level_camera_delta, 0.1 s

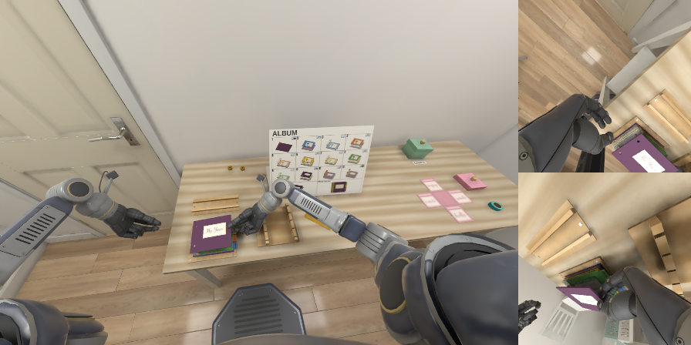R -101 605 244, -89 2 -46, 4 100 -3, 0, tips 15 40 124, 24 54 125, 6 54 125, -10 43 56, -22 42 51. L -356 576 241, 87 48 -5, 48 -87 4, 12, tips 15 -33 124, 23 -61 125, 6 -60 125, -10 -40 66, -21 -39 60. Base. Camera 675, 0 77 63, 100 0 0

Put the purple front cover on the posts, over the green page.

R500502500499500501500t502515494i498493498m500494497r500499500l501499501 L500500500500500500501t500499500i500500500m500500500r500500499l501500499 B500500500
